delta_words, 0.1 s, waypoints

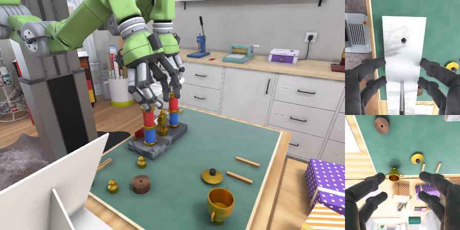R -26 177 438, 36 90 -24, 55 0 83, 54, tips 18 -35 147, 18 35 147, -18 35 146, -18 -35 147. L -30 199 639, 0 100 0, 83 0 -55, 50, tips 18 33 146, 18 -33 146, -18 -33 146, -18 33 146. Base. Camera 424, 0 45 90, 100 1 0

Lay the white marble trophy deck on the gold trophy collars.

R right 0 tipaway 0 open 1t500500500i500500500m500500500r500500500 L down 5 tipnear 1 close 15t500484496i500525493m500526493r500474493 B500500500
